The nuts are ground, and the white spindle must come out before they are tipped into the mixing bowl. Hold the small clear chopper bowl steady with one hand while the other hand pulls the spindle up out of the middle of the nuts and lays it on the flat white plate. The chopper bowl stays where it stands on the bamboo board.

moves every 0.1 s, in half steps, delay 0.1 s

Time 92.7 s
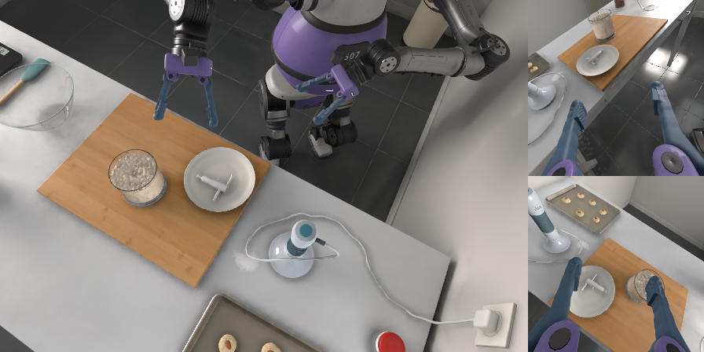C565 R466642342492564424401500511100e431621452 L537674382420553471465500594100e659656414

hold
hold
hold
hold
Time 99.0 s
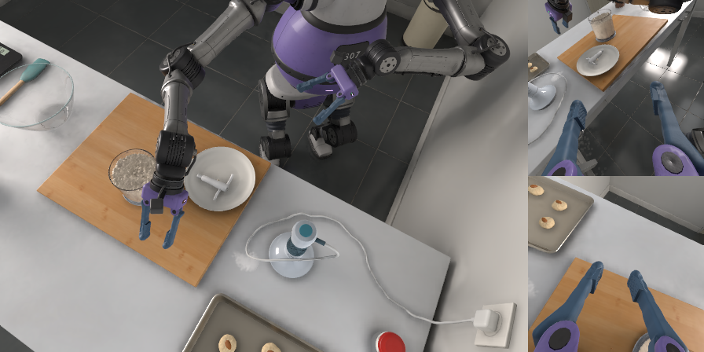C565 R450680291476566429405500531045e453669404 L537674382420553471465500594100e659656414

R553440555491490502516
R553440555490490501500
R553440555490488501516
R553440555491488502500
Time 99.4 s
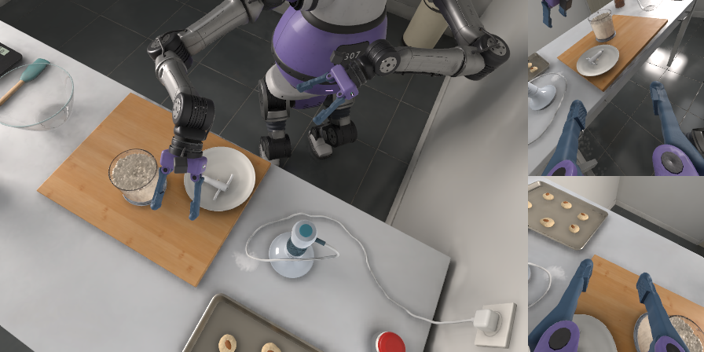C565 R461667303481560422403500524075e444665413 L537674382420553471465500594100e659656414

R553442555493490501511
R546450547493492501500
R538458538493492501504
R526468528
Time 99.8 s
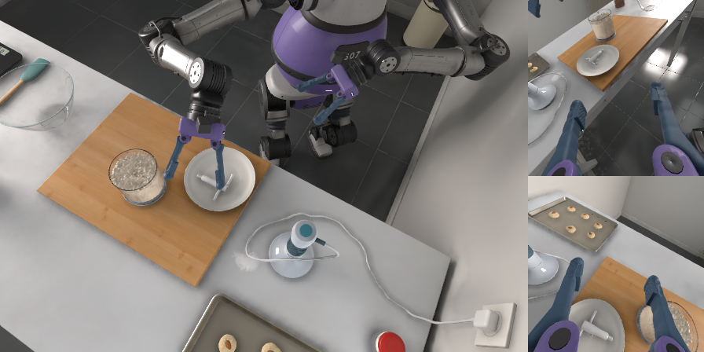C565 R472655315485554417401499517099e439659419 L537674382420553471465500594100e659656414

R516482518497496500500
R507490507
R503498503
hold
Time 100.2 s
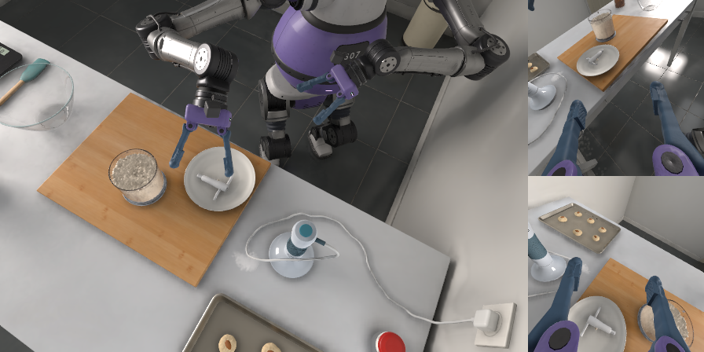C565 R475651318487553416401500515100e437656421 L537674382420553471465500594100e659656414

hold
hold
hold
hold
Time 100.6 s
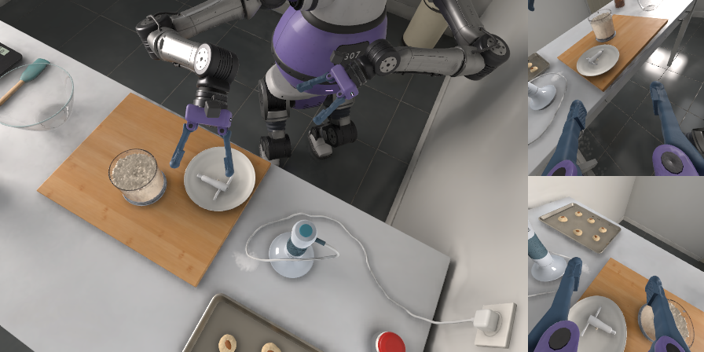C565 R475651318487553416401500515100e437656421 L537674382420553471465500594100e659656414

hold
hold
hold
hold
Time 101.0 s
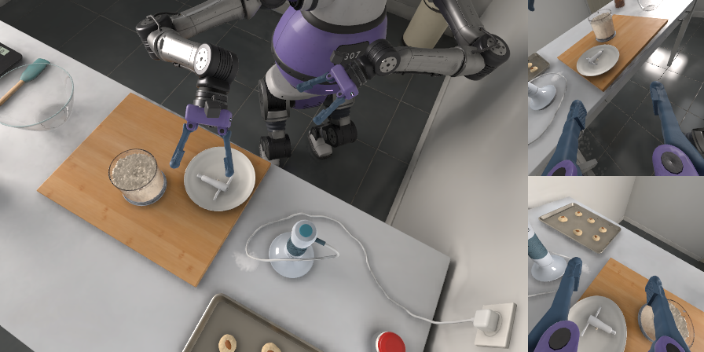C565 R475651318487553416401500515100e437656421 L537674382420553471465500594100e659656414

hold
hold
hold
hold
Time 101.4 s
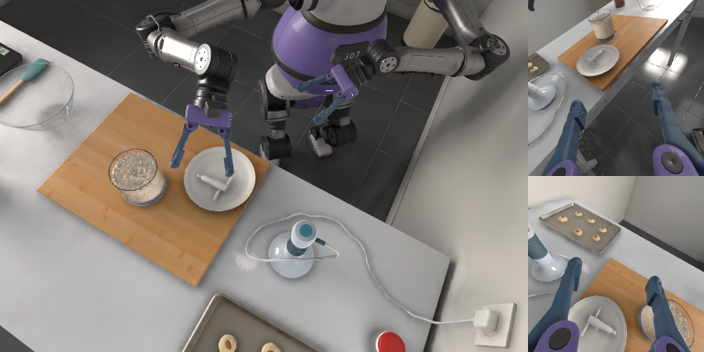C565 R475651318487553416401500515100e437656421 L537674382420553471465500594100e659656414

hold
hold
hold
hold
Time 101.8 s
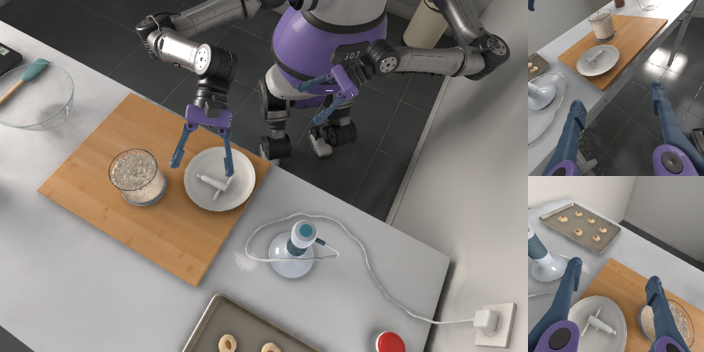C565 R475651318487553416401500515100e437656421 L537674382420553471465500594100e659656414

hold
hold
hold
hold
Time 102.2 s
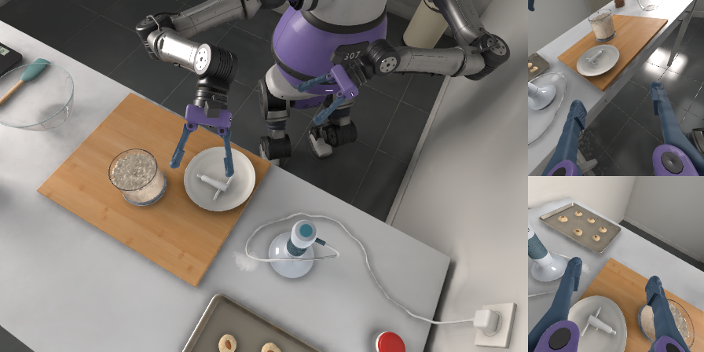C565 R475651318487553416401500515100e437656421 L537674382420553471465500594100e659656414

hold
hold
hold
hold
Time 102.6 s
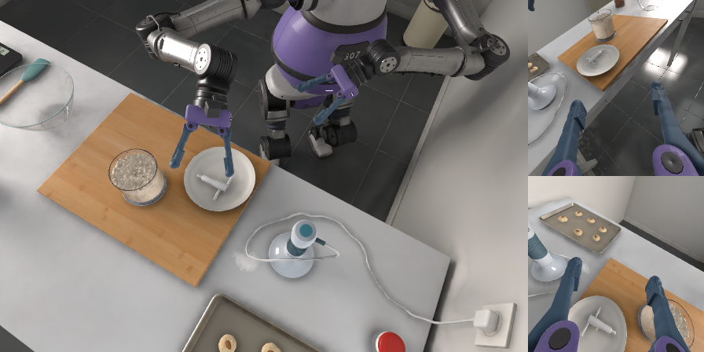C565 R475651318487553416401500515100e437656421 L537674382420553471465500594100e659656414

done
